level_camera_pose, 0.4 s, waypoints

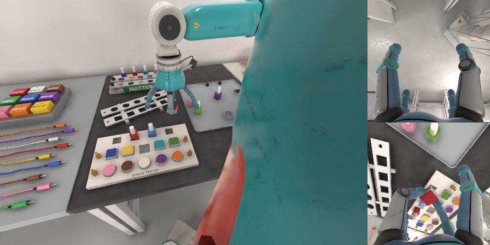R -36 277 348, 0 100 0, 0 0 -100, 24, tips 0 -18 122, 76 0 122, 0 19 122, -76 0 121. L -458 -151 -327, 0 100 0, 50 0 87, 126, tips 0 73 123, 73 0 123, 0 -73 123, -73 0 123. Base. Head -60 45. Camera 375, 0 71 71, 100 0 0
R491569337500600500500500400024t500500500i500500500m500500500r500500500 L386462168500600500550500587126t500500500i500500500m500500500r500500500 B500500500 E500500

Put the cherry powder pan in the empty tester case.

R474574317500600500535500406010t500519489m500472483
